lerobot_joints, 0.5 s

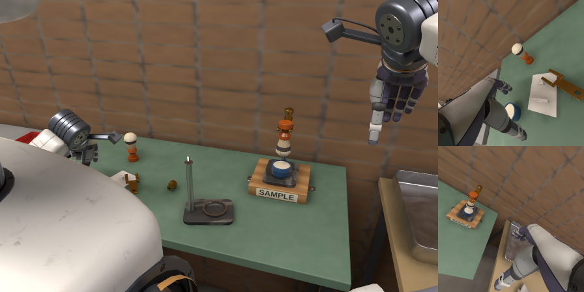R joints 113 53 -89 102 80 -82 49, 582 -243 344, 0 0 -100, 100 0 0, 96, tips 15 -12 123, 21 106 124, 4 106 125, -13 107 122, -28 104 102. L joints 11 43 3 113 11 -95 36, 502 485 82, -4 20 -98, -81 -58 -9, 92, tips 15 7 125, 24 -100 125, 6 -100 126, -10 -41 65, -22 -40 59. Torso joints 679. Base. Camera -15 -255 584, 77 44 -47, 49 -87 -1
{"right_j1.pos": 112.8, "right_j2.pos": 53.3, "right_j3.pos": -88.6, "right_j4.pos": 102.1, "right_j5.pos": 79.6, "right_j6.pos": -82.0, "right_j7.pos": 49.4, "right_grip.pos": 100, "right_thumb_x.pos": 15.0, "right_thumb_y.pos": -12.0, "right_thumb_z.pos": 123.1, "right_index_x.pos": 21.1, "right_index_y.pos": 105.6, "right_index_z.pos": 124.2, "right_middle_x.pos": 4.0, "right_middle_y.pos": 106.3, "right_middle_z.pos": 125.3, "right_ring_x.pos": -12.5, "right_ring_y.pos": 106.7, "right_ring_z.pos": 121.6, "right_little_x.pos": -28.1, "right_little_y.pos": 104.4, "right_little_z.pos": 102.2, "left_j1.pos": 11.1, "left_j2.pos": 43.1, "left_j3.pos": 3.3, "left_j4.pos": 113.0, "left_j5.pos": 11.4, "left_j6.pos": -95.3, "left_j7.pos": 36.1, "left_grip.pos": 96, "left_thumb_x.pos": 15.0, "left_thumb_y.pos": 6.9, "left_thumb_z.pos": 124.6, "left_index_x.pos": 23.7, "left_index_y.pos": -99.9, "left_index_z.pos": 125.4, "left_middle_x.pos": 6.0, "left_middle_y.pos": -100.0, "left_middle_z.pos": 125.7, "left_ring_x.pos": -9.7, "left_ring_y.pos": -40.6, "left_ring_z.pos": 65.4, "left_little_x.pos": -21.5, "left_little_y.pos": -39.5, "left_little_z.pos": 59.1, "t1.pos": 678.8, "forward.pos": 0.0, "left.pos": 0.0, "turn_left.pos": 0.0}

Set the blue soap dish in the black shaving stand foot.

{"right_j1.pos": 112.9, "right_j2.pos": 53.3, "right_j3.pos": -88.6, "right_j4.pos": 102.0, "right_j5.pos": 79.6, "right_j6.pos": -82.1, "right_j7.pos": 49.4, "right_grip.pos": 100, "right_thumb_x.pos": 14.9, "right_thumb_y.pos": -12.0, "right_thumb_z.pos": 123.1, "right_index_x.pos": 21.1, "right_index_y.pos": 105.6, "right_index_z.pos": 124.3, "right_middle_x.pos": 3.9, "right_middle_y.pos": 106.3, "right_middle_z.pos": 125.3, "right_ring_x.pos": -12.6, "right_ring_y.pos": 106.7, "right_ring_z.pos": 121.6, "right_little_x.pos": -28.1, "right_little_y.pos": 104.3, "right_little_z.pos": 102.2, "left_j1.pos": 11.4, "left_j2.pos": 49.3, "left_j3.pos": 4.0, "left_j4.pos": 106.4, "left_j5.pos": 19.1, "left_j6.pos": -91.2, "left_j7.pos": 23.6, "left_grip.pos": 96, "left_thumb_x.pos": 15.3, "left_thumb_y.pos": 7.2, "left_thumb_z.pos": 124.6, "left_index_x.pos": 24.3, "left_index_y.pos": -100.7, "left_index_z.pos": 125.4, "left_middle_x.pos": 6.0, "left_middle_y.pos": -100.1, "left_middle_z.pos": 125.6, "left_ring_x.pos": -9.7, "left_ring_y.pos": -40.6, "left_ring_z.pos": 65.6, "left_little_x.pos": -21.3, "left_little_y.pos": -39.5, "left_little_z.pos": 58.5, "t1.pos": 678.6, "forward.pos": 0.0, "left.pos": 0.1, "turn_left.pos": 0.0}
